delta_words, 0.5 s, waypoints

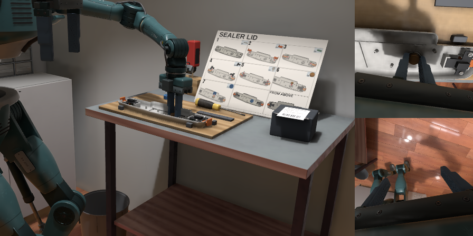R -208 96 701, 0 100 0, -12 0 -99, 110. L 5 353 1196, 0 100 0, 69 0 -72, 22. Base. Camera 384, 1 30 95, 100 -4 0

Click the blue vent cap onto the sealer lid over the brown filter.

R right 0 L up 10 open 11 B500500500
